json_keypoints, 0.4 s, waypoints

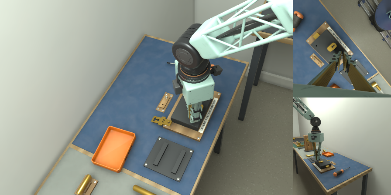R 891 -159 83, 0 0 -100, -65 76 0, 8. Camera 683 346 990, 35 -46 -82, -88 -45 -13
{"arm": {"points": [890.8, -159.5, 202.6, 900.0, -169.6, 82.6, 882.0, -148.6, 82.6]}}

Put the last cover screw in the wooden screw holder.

{"arm": {"points": [890.6, -159.5, 212.5, 896.3, -167.5, 92.5, 885.7, -150.6, 92.5]}}
